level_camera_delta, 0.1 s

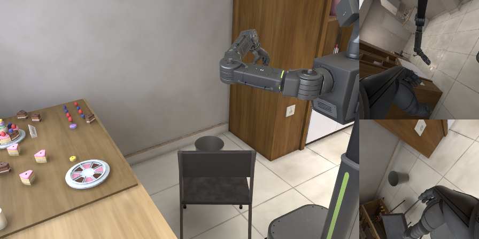R 792 881 1686, -95 15 -26, 4 92 40, 72, tips 13 -3 105, 17 82 105, 3 82 106, -10 82 102, -23 81 89. L 397 569 1531, -8 96 26, -96 0 -28, 50, tips 13 -8 105, 18 -70 105, 3 -71 105, -10 -70 102, -23 -73 92. Base. Camera 1642, -2 50 87, 100 5 0

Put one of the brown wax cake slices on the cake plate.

R512530485483515505499t500500500i500500500m500500500r500500500l500501500 L508495512502501500501t499500500i500500500m500500500r500500500 B500500500
